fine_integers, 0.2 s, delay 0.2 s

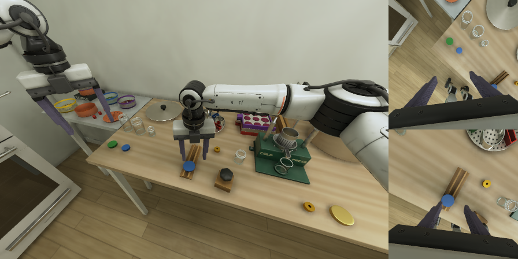R 465 1 84, -1 -1 -100, 7 -100 1, 68. L 480 333 237, 0 0 -100, 58 -82 0, 103. Base. Head 0 41. Camera 154 0 499, 75 0 -66, 0 -100 0
46510,80,8407,31322,1087,-83,6846,48023,33257,23699,29938,9517,-14,10250,0,0,0,7,7221

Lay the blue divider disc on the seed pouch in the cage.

46484,2208,7719,31404,1776,74,6846,48022,33231,23709,29932,9515,-18,10251,9,-6,-1,4,7222
